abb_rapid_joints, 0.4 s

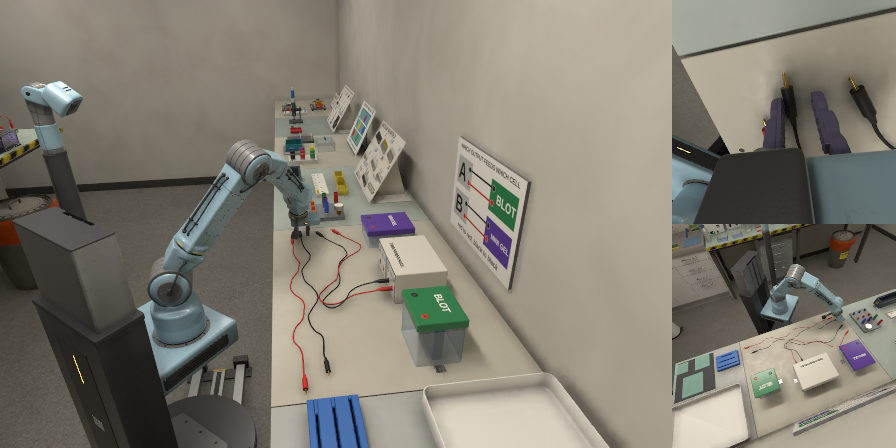R joints 40 35 40 108 -21 36 -51, 577 -47 15, 24 24 -94, 68 -73 -1, 28. Torso joints 363. Base. Camera -526 -983 749, 74 51 -44, 56 -83 -2
MoveAbsJ [39.8,35.1,39.9,108.2,-21.1,36.4,-50.8], vmax, fine, tool0;
g_MoveTo 27.6;
Set_torso [362.8];
Set_base [0.0,0.0,0.0];

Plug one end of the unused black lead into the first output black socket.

MoveAbsJ [39.3,35.3,39.6,108.2,-21.2,35.9,-50.3], vmax, fine, tool0;
g_MoveTo 0.0;
Set_base [-0.1,-0.1,0.0];
